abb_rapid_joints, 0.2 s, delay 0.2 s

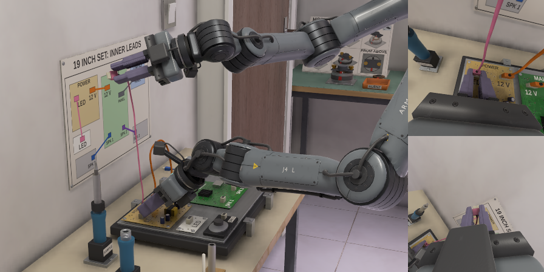R joints 60 -9 -71 67 17 -59 -13, 689 201 386, 92 22 -32, 38 -37 85, 17. L joints 19 17 -34 79 0 -44 -146, 653 161 73, 74 -6 -67, -8 -100 0, 17. Torso joints 469. Base. Camera 169 1344 645, 27 -91 -30, -96 -28 0
T_ROB_R: MoveAbsJ [60.2,-9.2,-71.5,67.0,16.6,-58.9,-13.2], vmax, fine, tool0;
T_ROB_R: g_MoveTo 16.7;
T_ROB_L: MoveAbsJ [19.1,17.1,-33.6,79.1,0.1,-43.8,-146.1], vmax, fine, tool0;
T_ROB_L: g_MoveTo 16.8;
Set_torso [468.9];
Set_base [0.0,0.0,0.0];

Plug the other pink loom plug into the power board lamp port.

T_ROB_R: MoveAbsJ [60.0,-9.0,-71.6,67.4,16.7,-59.1,-13.2], vmax, fine, tool0;
T_ROB_R: g_MoveTo 0.0;
T_ROB_L: MoveAbsJ [18.9,17.0,-33.9,78.1,-0.3,-43.5,-146.0], vmax, fine, tool0;
T_ROB_L: g_MoveTo 0.3;
Set_base [0.0,-0.1,0.0];
